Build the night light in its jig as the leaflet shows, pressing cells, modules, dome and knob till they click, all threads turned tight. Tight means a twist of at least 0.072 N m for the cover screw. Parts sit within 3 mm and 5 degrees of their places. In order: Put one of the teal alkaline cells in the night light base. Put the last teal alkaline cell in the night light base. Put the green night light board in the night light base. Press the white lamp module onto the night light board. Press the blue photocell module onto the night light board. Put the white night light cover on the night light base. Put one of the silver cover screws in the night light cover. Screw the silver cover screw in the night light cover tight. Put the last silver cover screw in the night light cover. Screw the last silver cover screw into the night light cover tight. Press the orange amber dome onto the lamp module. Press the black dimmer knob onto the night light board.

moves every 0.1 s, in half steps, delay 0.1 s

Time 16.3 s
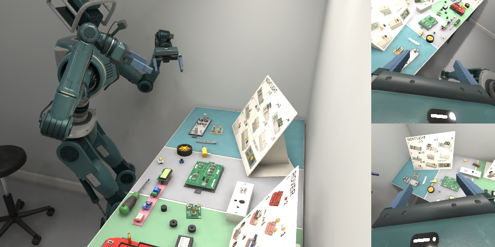C527 R469582519581555520525498403110e400615475 L481618619515559420402499480110e444653679

hold
L499514491494500499500e486512512
L498536475488498496500e461530528
L495560463479496494500e434548534
L492576455474496493500e408566513
L487586458483490497500e406564492
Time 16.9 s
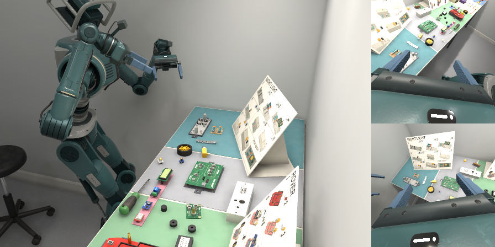C527 R469582519581555520525499403110e400615475 L480628613518549415402500479110e436659684

L482588466503480501500e421546490
L480584477515476505500e439530495
L481574486518476505500e451522494
L485558491515480505500
L488540493511486505500
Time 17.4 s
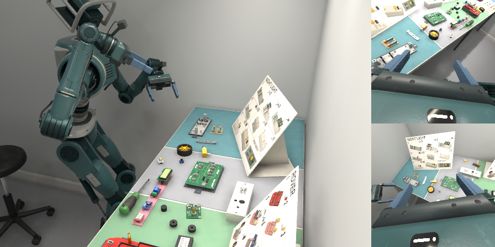C527 R469582519581555520525498403110e400615475 L475649606532554422408500462110e416670682

L493524497
L497510499503498501500
hold
hold
R500498500 L500498500
R500488500e500488500 L500488500e499490498
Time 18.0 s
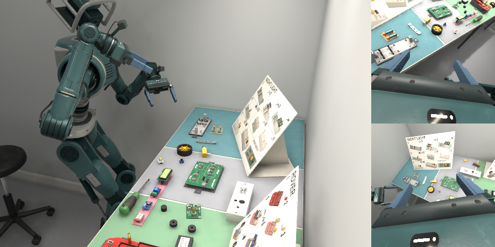C527 R469582519581555520525498403110e400615475 L474653605535557426410500457110e412672681

R500474500e500474500 L500472500e499472498
R500458500e500458500 L500458500e502458499
R500450500e502450499 L500450500e506454498
R500448500e503448498 L500448500e506454498
R500454500e502454499 L500454500e502456499
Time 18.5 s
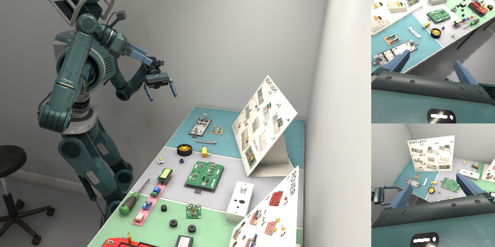C527 R469574519581555520525498403110e400606475 L474645605535557426409500458110e413664681

R500460500e498460501 L500460500e497458499
R500474500e494474502 L500474500e489464502
L500490500
hold
R500500500
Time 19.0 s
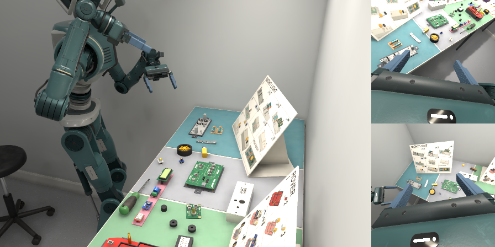C527 R469565519581555520525498403110e399598475 L474636605535557426409500458110e412655681

hold
hold
hold
B501497499
B503492497
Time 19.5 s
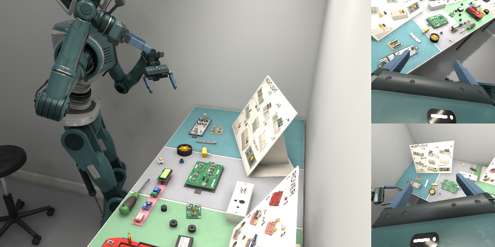C527 R469565519581555520525499403110e400598475 L474636605535557426409500458110e412655681

B504487495
B506483493
B507479492
B509475491
B510472489
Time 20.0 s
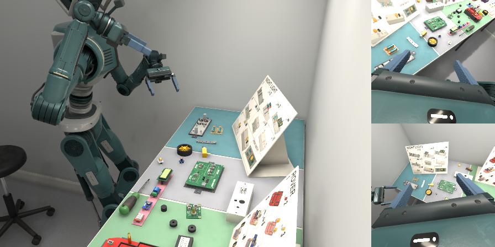C527 R470565509581555518523498403110e400598468 L477636595533557425409500460110e417655673

B511469488
B511466487
B512463486
B513462486
B513462485
